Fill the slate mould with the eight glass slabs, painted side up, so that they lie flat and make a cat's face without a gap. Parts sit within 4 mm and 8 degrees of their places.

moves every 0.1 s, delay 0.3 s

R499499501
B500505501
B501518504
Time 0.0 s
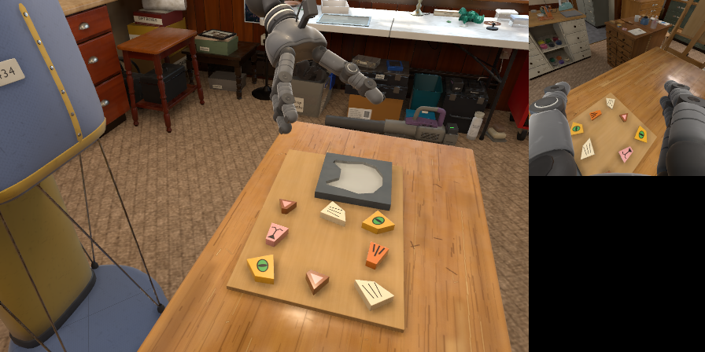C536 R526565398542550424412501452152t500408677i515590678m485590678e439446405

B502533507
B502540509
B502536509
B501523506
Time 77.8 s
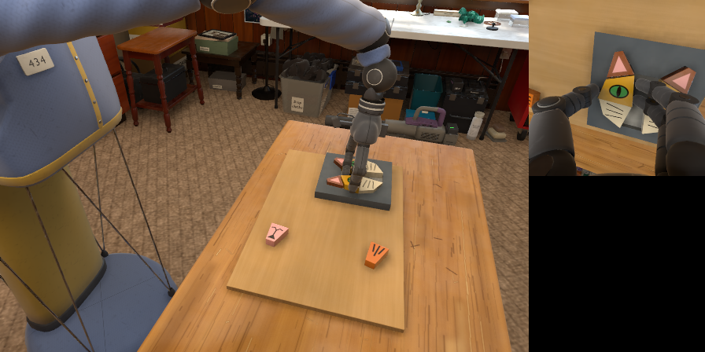C536 R554641451488598485517517597058t500458676i515540678m485539678e483513403

R499475499501500498500t500499500i500502500m500501500
R498473493502501493500t500497500i500503500e492476475
R496476484504502487500e487472451
R494481476506504483500e483477432
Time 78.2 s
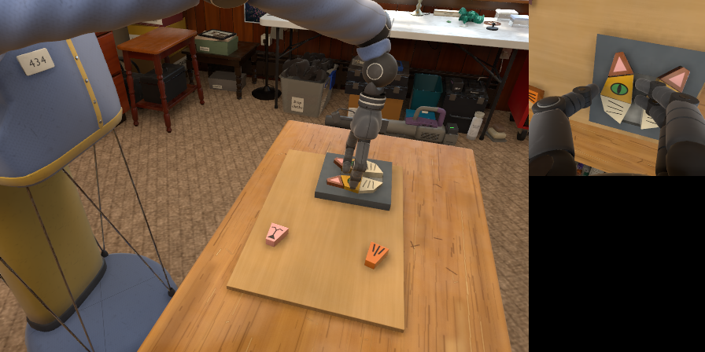C536 R554636451488598485517516597061t500458676i515540678m485544678e482511402

R493488469507506482500
R493494465507506482500
R493497462507507482500
R493498457507508481500e472503428
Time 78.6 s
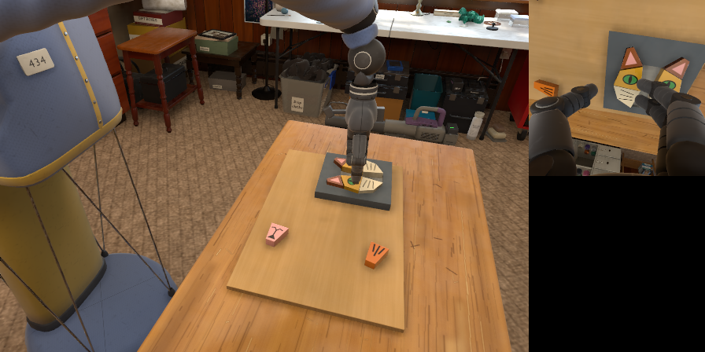C536 R554628444507599491523507597065t500456676i515543678m485544678e477500384

R492499452507509481500e468506429
R491500447507510482500e465511430
R491503440506512485500e464515434
R492506438505512489500e466516444
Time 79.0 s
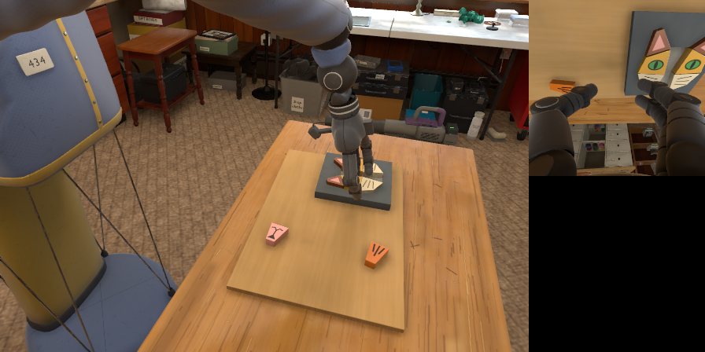C536 R552627426533594498534490594065t500456676i515543678m485543678e466498353

R494509446503511494500e473515458
R496509460502508498500e483513474
R498508476500505500500
R498505489
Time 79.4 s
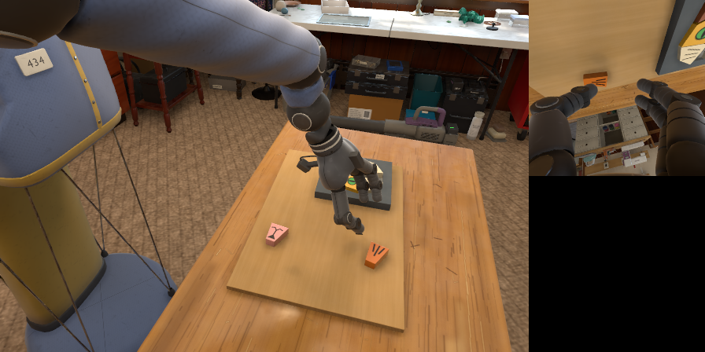C536 R549628401550586499545475586065t500456676i515543678m485543678e452502326

R499501498500501500500
hold
hold
R503500501500500506500
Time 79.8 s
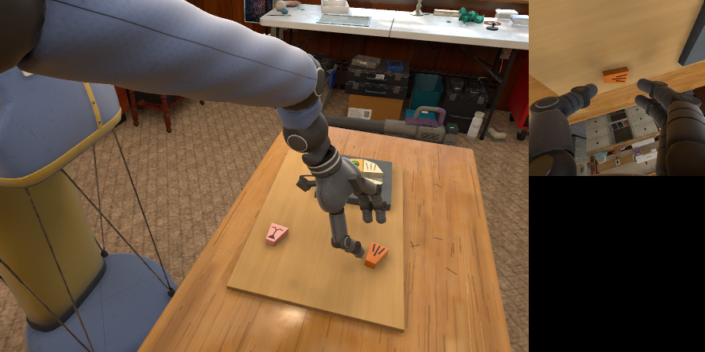C536 R548632392551586496550474582065t500456676i515543678m485543678e446505318

R507502500500500512500
R512505500501500520500
R515508500502500525500e530504537
R516510500502500527500
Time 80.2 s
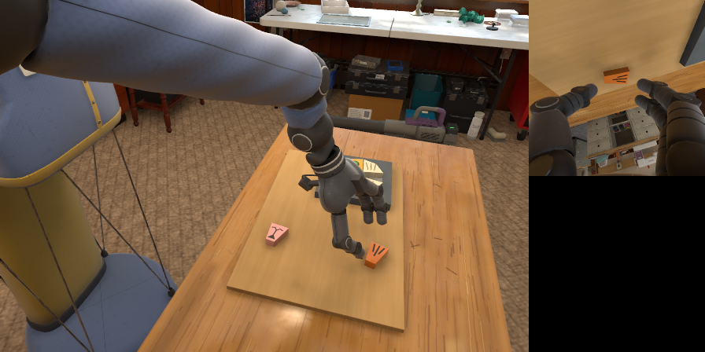C536 R549632391548588496552475582065t500456676i515543678m485543678e447505319

R514512500501500525500
R509515501501500518500
R504516502500501509500
R500515500500500503500
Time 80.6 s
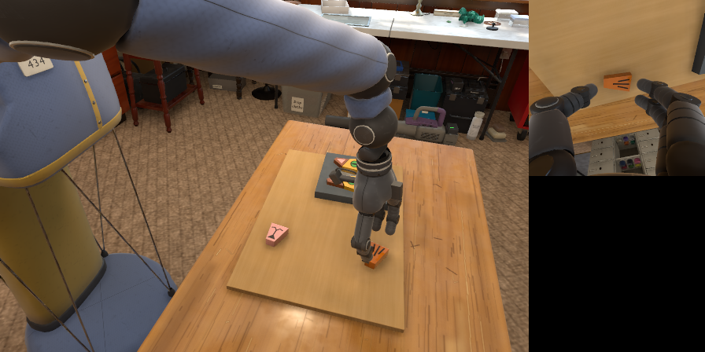C536 R554637391513599499557493582065t500456676i515543678m485543678e458506333

R499510500
hold
R500501502
R500499501
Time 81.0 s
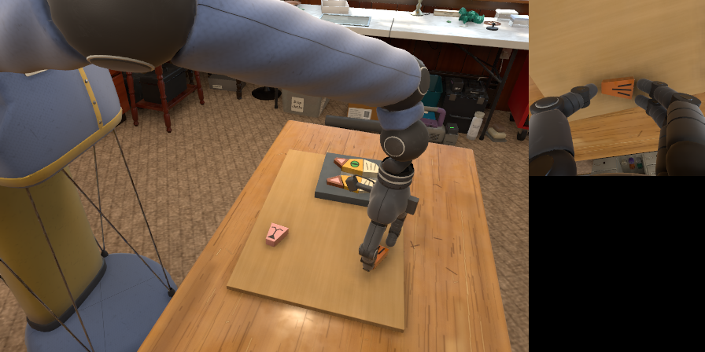C536 R556644391500600500558500582065t500456676i515543678m485543678e466512343

hold
hold
hold
Rt500508500i500492500m500492500
Rt500501500i500499500m500499500
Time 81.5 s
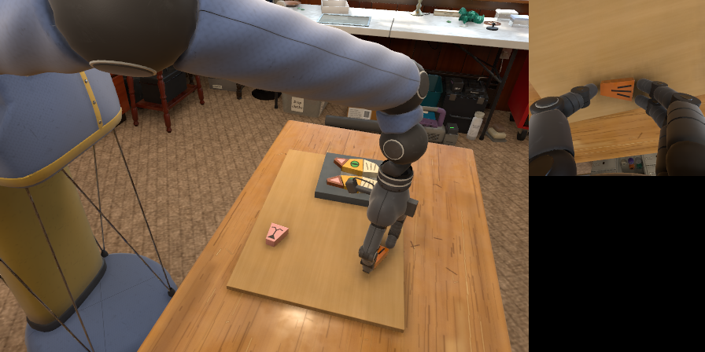C536 R556645391500600500558500582065t500456676i515543678m485543678e466514343

Rt500505500i500496500m500496500
Rt500505500i500495500m500495500
Rt500505500i500495500m500495500
Rt500505500i500499500m500495500
Rt500503499i500498499m500499499
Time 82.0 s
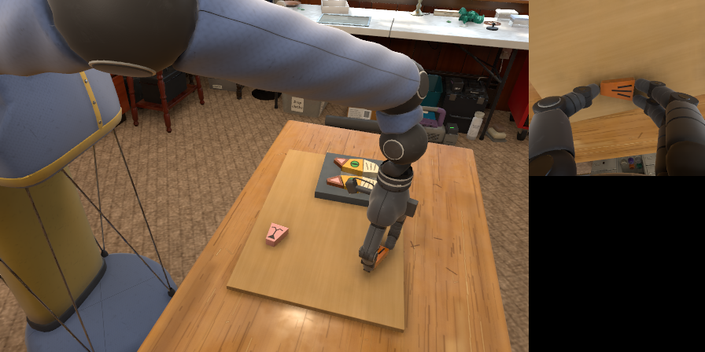C536 R556645391500600500558500582058t500459676i515540678m485540678e466514343

Rt500507498i500495499m500496499
Rt500510497i500492498m500493498
Rt500510498
R499496501i500491498m500492498
R499492501m500492499
R499487502i500492499
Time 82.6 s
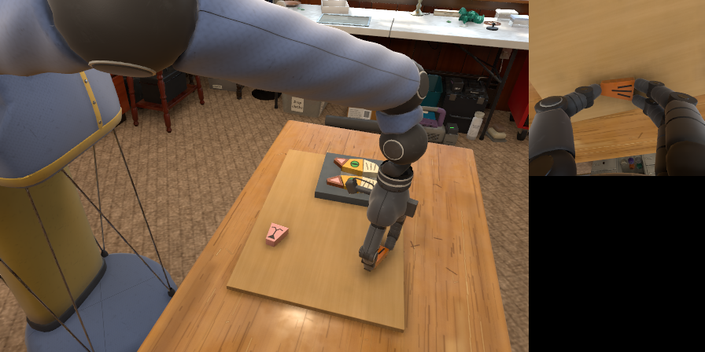C536 R556645391500600500558500582053t500463676i515538678m485538678e466514343

R499482502t500510498e501491505
R500480507500496500500
R500479516500489500500
R499485531499477501500
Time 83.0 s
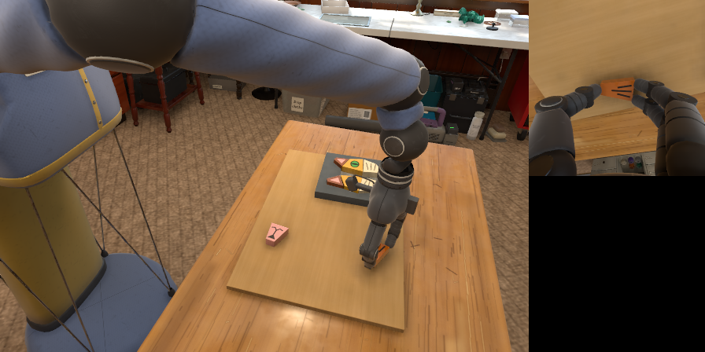C536 R556642391500600500558500582052t500462676i515537678m485537678e466512343

R500491547499465501500
R500495559499456501500e516486546
R500497565500451501500e516485552
R500498567501449501500e516487556
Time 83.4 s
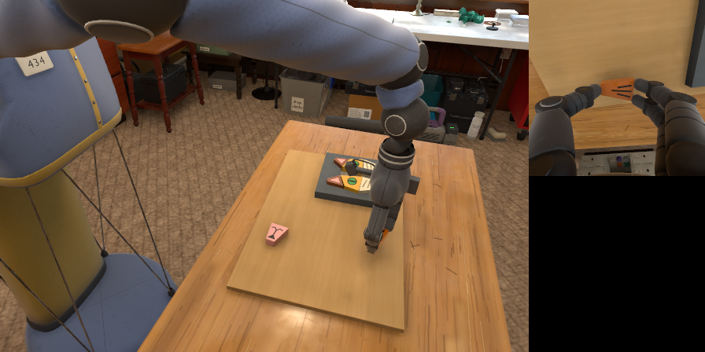C536 R556635397500600500543500590052t500462676i515537678m485537678e467506348

R500499568501448501500e514490557
R500500567502449502500e513493561
R500499566502449502500e510493563
R501499561503453502500e509501554
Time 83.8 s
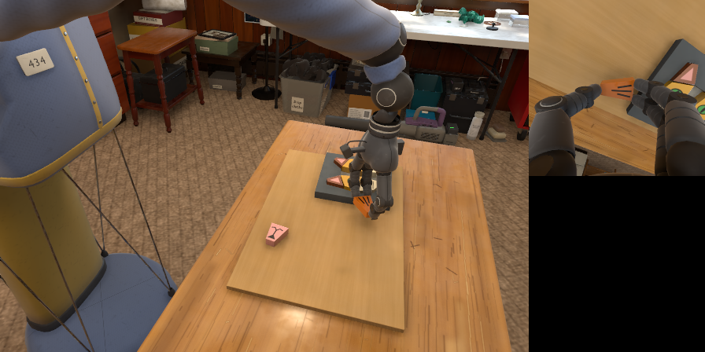C536 R556634423499600500476500597052t500462676i515537678m485537678e473499369

R500501553503460502500e510516538
R500501538503471501500e510522522
R499501521502483501500e507519511
R500499509501492500500e504512504
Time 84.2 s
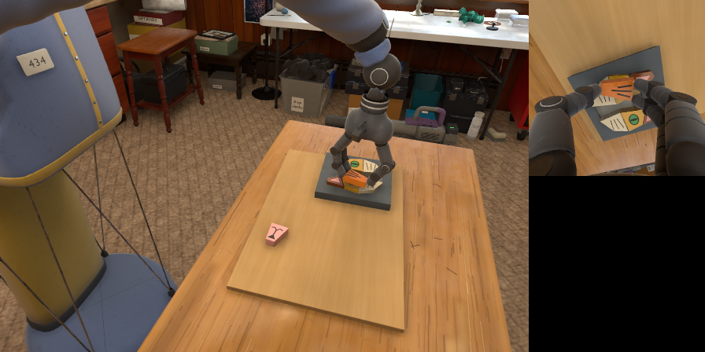C536 R556635450495600501417496556052t500462676i515537678m485537678e477495394

hold
hold
hold
R498499501
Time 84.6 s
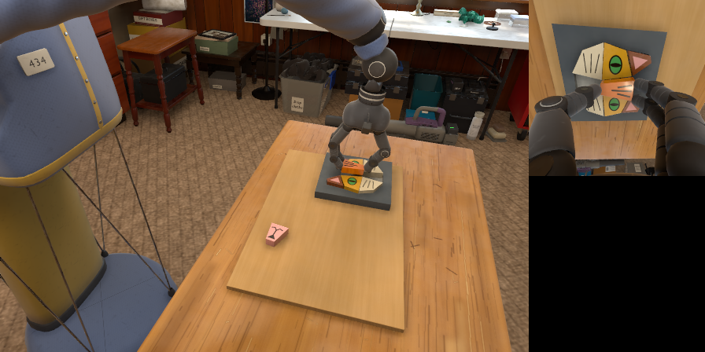C536 R557635461493600502405493530052t500462676i515537678m485537678e479501399

R498501503500501500500e503509500
R498502503e504514498
R499504502e504515498
R500504500e503512499
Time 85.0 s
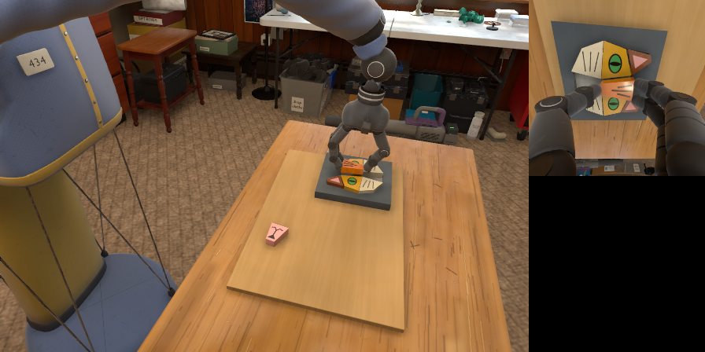C536 R556636462493600502405493529052t500462676i515537678m485537678e479501399

R500504500e503510501
R501504499
R501504499
R500504500
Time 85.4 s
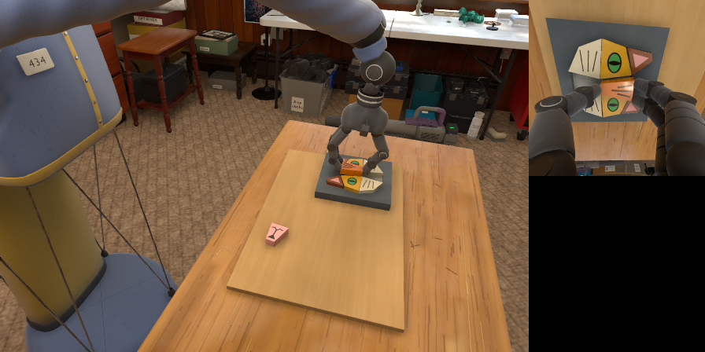C536 R556638462493600502405493530052t500462676i515537678m485537678e480505398

R499503501
R498502501
R498501501
R498501501
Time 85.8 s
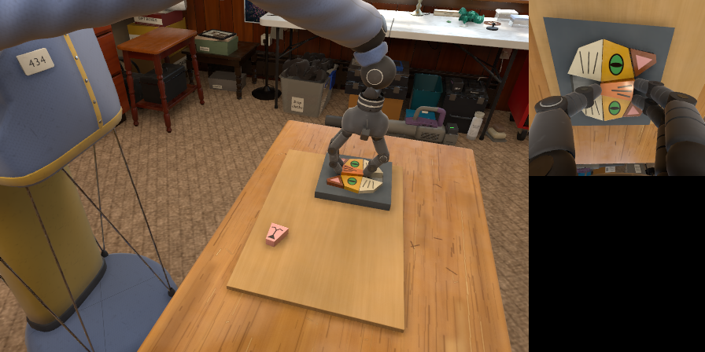C536 R557640462493600502405493530052t500462676i515537678m485537678e481507398

R499501501
hold
hold
R499500500t500508499i500494499m500494499
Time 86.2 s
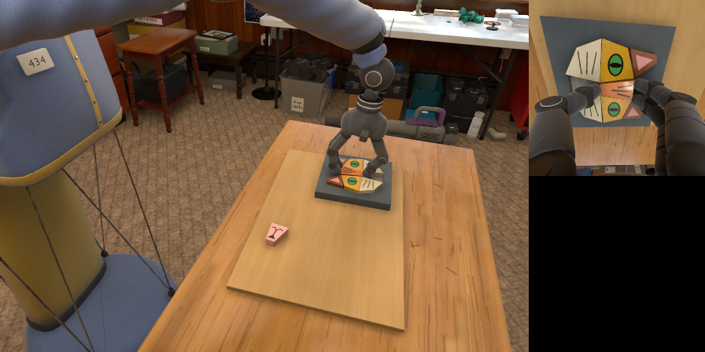C536 R557641462493600502405493530052t500462676i515537678m485537678e481508398

Rt500503500i500498500m500498500
Rt500499500i500501500m500501500
Rt500498500i500502500m500502500
Rt500497500i500503500m500503500
hold
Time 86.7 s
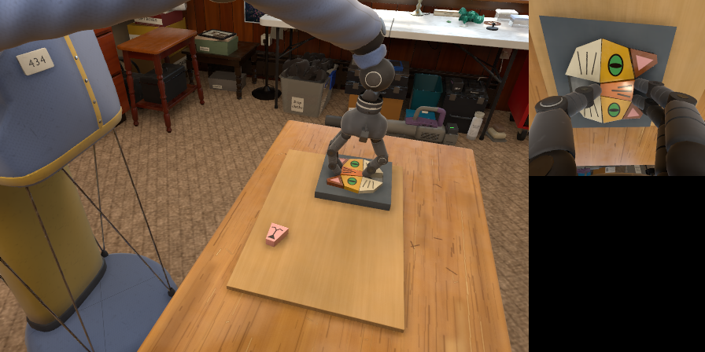C536 R557641462493600502405493530053t500462677i515537678m485538678e481508397

hold
Ri500502500
R499498501i500502500
R499494501i500503500
R499488501t500499500i500501500
R499479500500500499500
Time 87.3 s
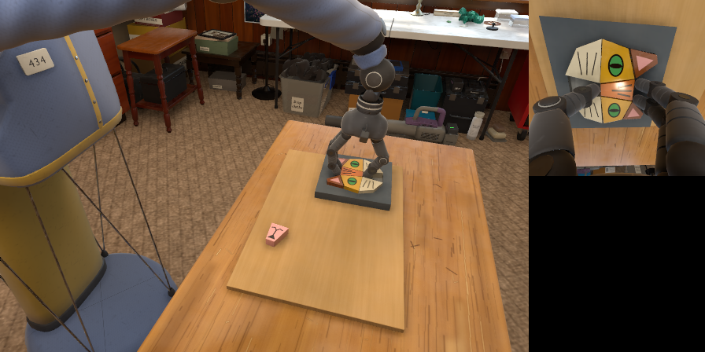C536 R557641461493600502405493530058t500459677i515539678m485540678e481508398

R497473499500501497500
R492472494501506492500t500499500
R484475488503512486500e485479447
R475482479505518483500e479479433
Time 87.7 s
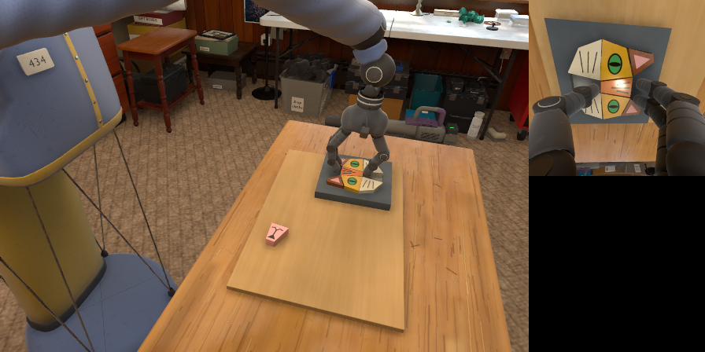C536 R556637462494600502405493530060t500459677i515541678m485541678e480506397

R468491474507523482500e477488428
R464496471508527482500e477499429
R460499467511530483500e476507431
R457500465513532485500e474511434
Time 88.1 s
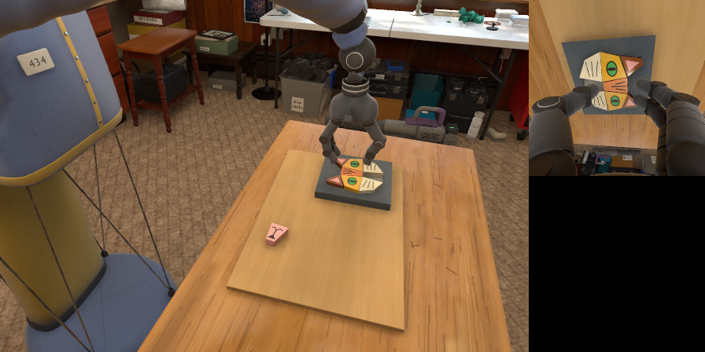C536 R551628456512599505411509545060t500458677i515541678m485541678e474496377

R455500462514534489500e474512441
R453500460515535493500e474512448
R453500459515536498500e474509453
R453500458515536502500e473507457
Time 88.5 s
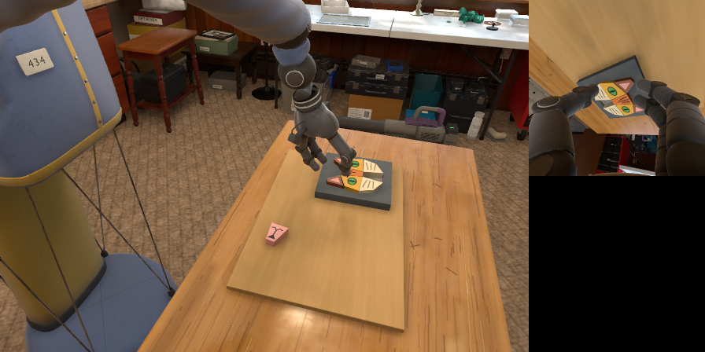C536 R536626443539592507442519579060t500458677i515541678m485541678e463496348

R454501459515535504500e473507462
R455504460514535504500e473506464
R461507465512531504500e476507469
R469508472509525503500e481508475
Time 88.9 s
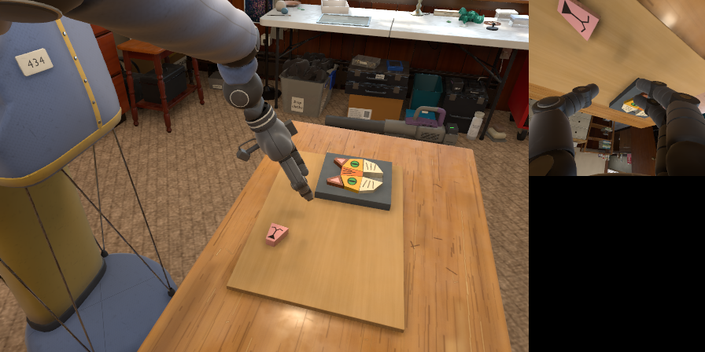C536 R516627425548588504490500599060t500458677i515541678m485541678e452499328

R480507482505516502500e489508485
R490505492502508501500e495507492
R496503498501503501500e497504496
hold
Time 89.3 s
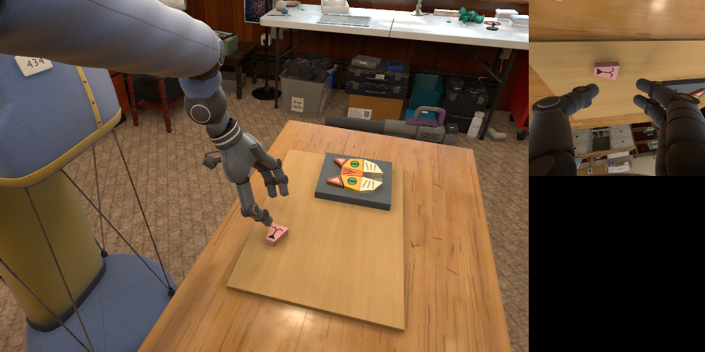C536 R500629409545589501534482593060t500458677i515541678m485541678e442502315

hold
hold
R503500501500500505500
R506502501500500510500
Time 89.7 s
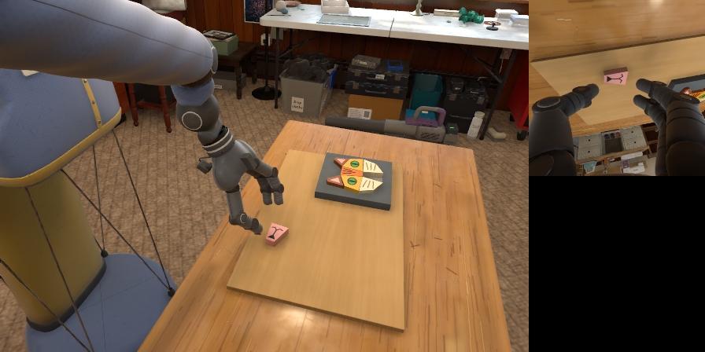C536 R497631407544590500541480589060t500458677i515541678m485541678e441503313

R510505501500500517500
R512508500500500522500
R513511500500500523500
R512514501500500521500e521508520
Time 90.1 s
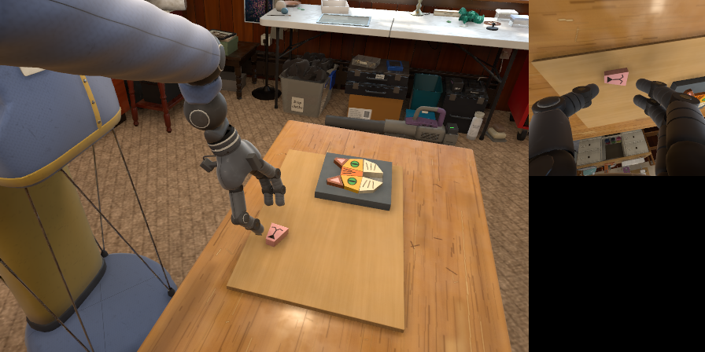C536 R498632407538593500542483589060t500458677i515541678m485541678e441502314

R508517501500500515500e518510517
R504517501500500508500
R500515501
R499510501
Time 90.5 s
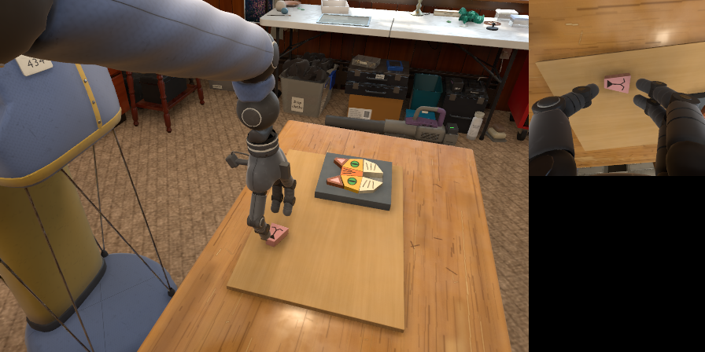C536 R503637406508600500545497589060t500458677i515541678m485541678e449504321

R499505501
R500501501
hold
hold
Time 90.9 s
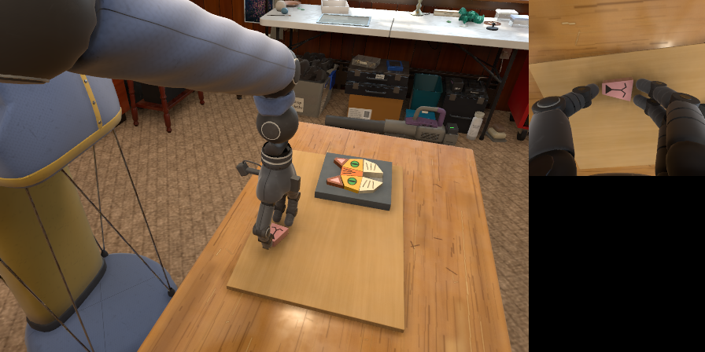C536 R503644406500600500545500589060t500458677i515541678m485541678e452508324

Rt500504500i500496500m500496500
Rt500511500i500489500m500489500
Rt500503500i500498500m500497500
Rt500502500i500498500m500498500
Rt500503499i500498499m500498499
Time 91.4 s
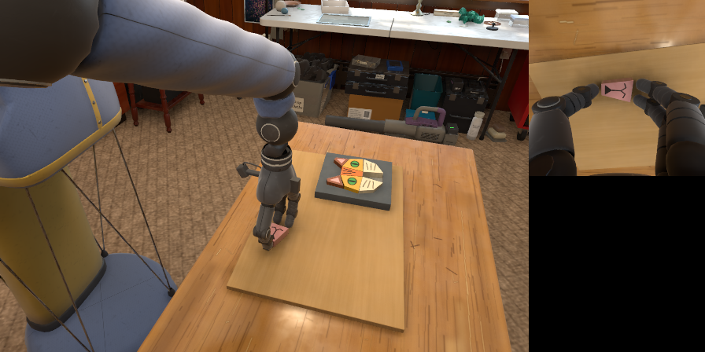C536 R504644407500600500545500589060t500458677i515541678m485540678e452509324

Rt500508499i500494499m500494499
Rt500511497i500492498m500491498
Ri500492499
R499498501m500491498
R499495501t500510498i500492499
R500490501
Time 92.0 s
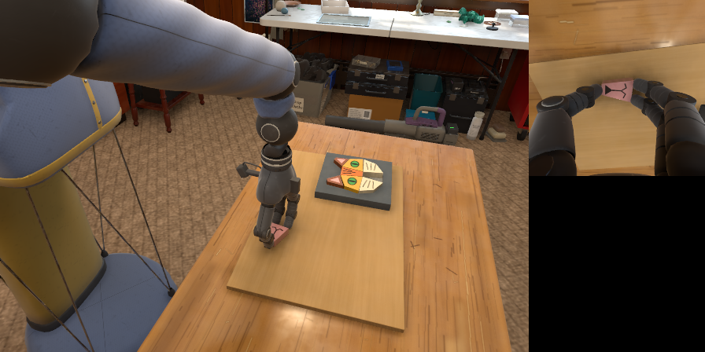C536 R503644406500600500545500589049t500464677i515536678m485535678e452509324

R500484501
R501481503500502500500
R507480508500505501500
R516483514500510501500e509492515
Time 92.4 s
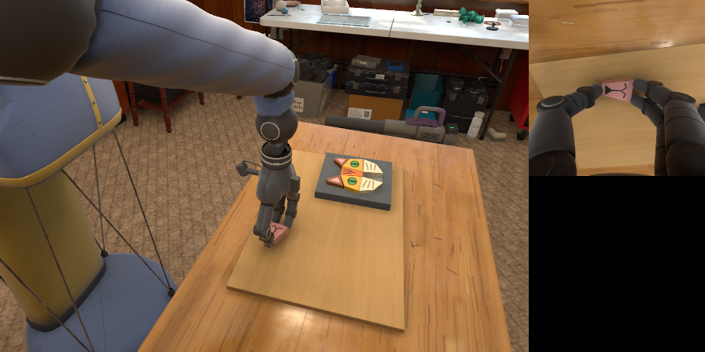C536 R503643406500600500545500589048t500465676i515535678m485535678e452508324

R530488523499518500500
R541493532499524500500
R549497538500529500500
R552499539500531500500e531516544
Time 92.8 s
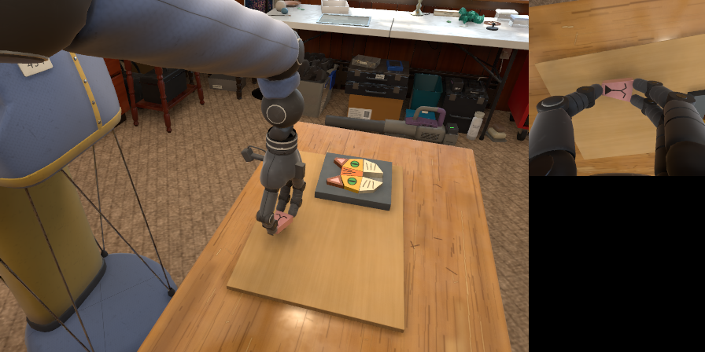C536 R507636409500600500552500586048t500465676i515535678m485535678e453504327

R553498540500532499500e530515548
R552498540500532500500e529518551
R553498541500532500500e528521554
R553499540500531501500e527522560
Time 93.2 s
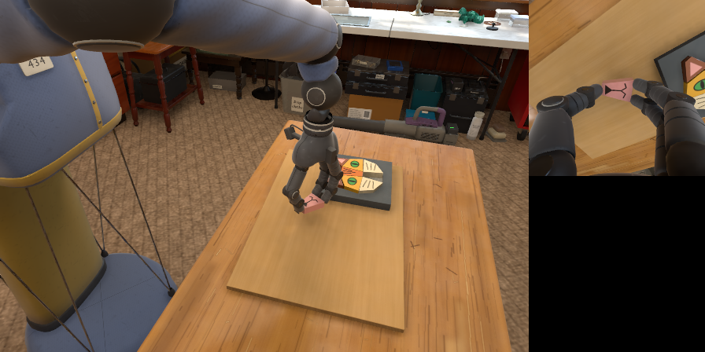C536 R527634423499600500581501559048t500465676i515535678m485535678e465508344

R553499540500531502500e525523566
R551500539499531502500e522524572
R545501534499527502500e516515572
R536501527499521501500e511510567
